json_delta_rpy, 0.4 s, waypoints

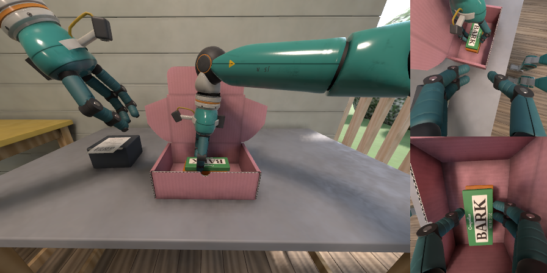R 529 13 62, 1 12 -99, 100 0 1, 51, tips 0 -34 145, 12 34 146, -12 34 146. L 456 155 200, 21 -47 -86, -97 -22 -12, 32, tips 0 25 146, 12 -24 147, -12 -24 147. Base. Head 0 22. Camera 201 0 265, 93 0 -38, 0 -100 0

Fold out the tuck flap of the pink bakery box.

{"right": {"position": {"x": -27.6, "y": -30.1, "z": 64.0}, "rotation": {"roll": 0.6, "pitch": -0.6, "yaw": -5.7}, "grip": 0.46, "thumb": {"thumb_x": 0.0, "thumb_y": -3.4, "thumb_z": 0.0}, "index": {"index_x": 0.0, "index_y": 3.7, "index_z": 0.0}, "middle": {"middle_x": 0.0, "middle_y": 2.7, "middle_z": 0.0}}, "left": {"position": {"x": 32.8, "y": 1.3, "z": 42.1}, "rotation": {"roll": -4.6, "pitch": -3.7, "yaw": -0.3}, "grip": 0.07, "thumb": {"thumb_x": 0.0, "thumb_y": -10.3, "thumb_z": -3.7}, "index": {"index_x": 0.0, "index_y": 7.3, "index_z": -1.9}, "middle": {"middle_x": 0.0, "middle_y": 8.3, "middle_z": -2.6}}, "base": {"forward": -0.1, "left": 0.1, "turn_left": 0.0}}
